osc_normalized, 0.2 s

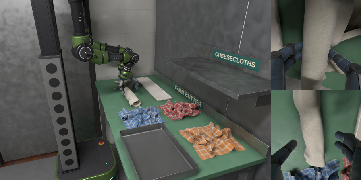R 373 -126 881, 22 0 -97, 97 1 22, 81, tips 0 -50 145, 12 49 147, -12 49 147. L 429 190 854, 21 0 -98, -98 -1 -21, 48, tips 0 32 145, 12 -33 147, -12 -33 147. Base. Camera 36 -1312 1393, 28 88 -39, 95 -31 -1

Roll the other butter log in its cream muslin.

[0.000, 0.000, 0.000, 0.000, 0.000, 0.000, -0.30, 0.000, 0.000, 0.000, 0.000, 0.000, 0.000, 0.000, 0.000, 0.000, 0.094, 0.003, -0.047, 0.005, 0.021, -0.001, 0.47, 0.000, 0.000, 0.000, 0.000, 0.000, 0.000, 0.000, 0.000, 0.000, 0.000, 0.000, 0.000]
